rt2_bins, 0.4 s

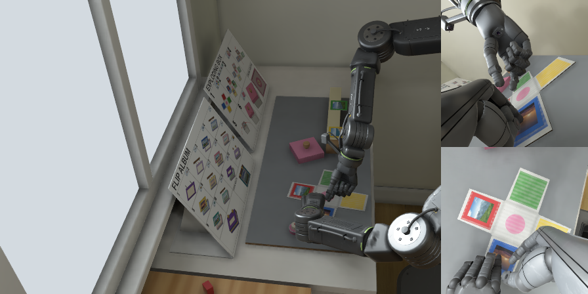R 466 81 828, 42 69 -59, -20 -56 -80, 6, tips 12 26 104, 13 52 106, 6 37 62, -8 34 56, -18 33 50. L 491 97 779, 1 -41 -91, -2 91 -41, 0, tips 17 -37 67, 14 -41 105, 5 -37 63, -9 -34 55, -19 -32 50. Base. Camera 391 1156 1901, 26 -73 -63, -96 -25 -10

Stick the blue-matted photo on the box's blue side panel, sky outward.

0 121 104 141 130 129 116 212 128 124 128 128 133 128 128 128 128 128 128 128 128 128 128 126 131 134 127 128 103 255 128 128 128 128 127 128 128 128 128 128 128 128 128 128 128 128 128 128
